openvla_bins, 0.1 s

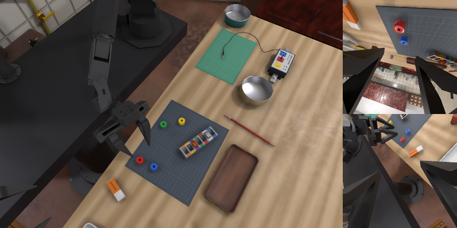R -263 179 441, 52 -19 83, 46 88 -8, 66. L -84 91 601, 45 83 33, 75 -55 36, 51. Camera 645, 1 -46 -89

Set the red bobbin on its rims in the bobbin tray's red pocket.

128 128 128 128 128 128 255 128 129 130 131 135 129 197
